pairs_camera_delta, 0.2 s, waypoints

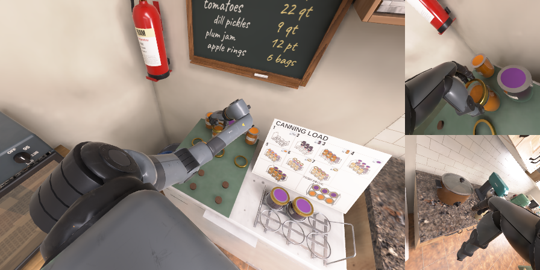R 626 281 149, 2 66 75, 97 -21 15, 96, tips 17 -13 122, 29 106 123, 6 107 125, -18 107 121. L 91 -49 860, -2 67 74, 68 56 -48, 66, tips 17 -5 124, 27 -88 125, 6 -88 124, -14 -43 56. Base. Camera 740, 0 -66 -75

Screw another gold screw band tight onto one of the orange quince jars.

R: position x=-1 y=+0 z=-1 | L: position x=+1 y=+7 z=+8 rotation rx=+0.3 ry=+0.2 rz=-0.1 grip=-15 thumb thumb_x=+1 thumb_y=-17 thumb_z=+0 index index_x=-1 index_y=+8 index_z=+0 middle middle_x=+0 middle_y=+8 middle_z=+0 ring ring_x=+0 ring_y=+0 ring_z=+0
